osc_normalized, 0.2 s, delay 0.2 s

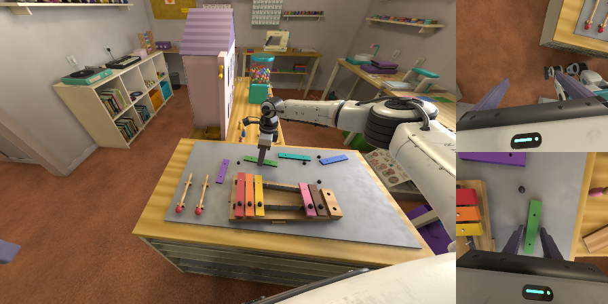R 579 -282 27, 0 0 -100, 87 -50 0, 46. L 293 372 259, 0 0 -100, 0 -100 0, 128. Base. Head -14 44. Camera 150 -20 537, 70 -17 -70, -24 -97 0

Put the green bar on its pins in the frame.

[0.000, 0.000, 0.000, 0.000, 0.000, 0.000, 0.91, 0.000, 0.000, 0.000, 0.000, 0.000, 0.000, -1.00, 0.000, 0.000, 0.000, 0.000, 0.000]
